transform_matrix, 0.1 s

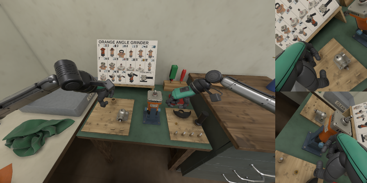R 484 -203 129, -1 0 -100, 23 97 -1, 12, tips 17 28 106, 17 66 108, 7 44 74, -10 40 66, -21 39 60. L 463 136 202, 0 0 -100, -96 27 0, 15, tips 17 -26 106, 17 -69 107, 6 -44 74, -10 -40 66, -21 -39 59. Base. Head 0 31. Camera 153 0 519, 77 0 -64, 0 -100 0
right matrix: -0.972 0.233 -0.013 0.484 0.233 0.973 -0.003 -0.203 0.012 -0.006 -1.000 0.129; gripper: 0.012; thumb: 0.017 0.028 0.106; index: 0.017 0.066 0.108; middle: 0.007 0.044 0.074; ring: -0.010 0.040 0.066; little: -0.021 0.039 0.060
left matrix: -0.267 -0.964 0.000 0.463 -0.964 0.267 -0.002 0.136 0.002 -0.001 -1.000 0.202; gripper: 0.015; thumb: 0.017 -0.026 0.106; index: 0.017 -0.069 0.107; middle: 0.006 -0.044 0.074; ring: -0.010 -0.040 0.066; little: -0.021 -0.039 0.059
base: 0.000 0.000 0.000
head: 0.000 0.549

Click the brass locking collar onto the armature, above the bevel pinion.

right matrix: -0.998 0.060 -0.004 0.472 0.060 0.998 -0.005 -0.224 0.004 -0.005 -1.000 0.074; index: 0.017 0.066 0.107; middle: 0.007 0.044 0.073
left gripper: 0.016; thumb: 0.017 -0.025 0.106
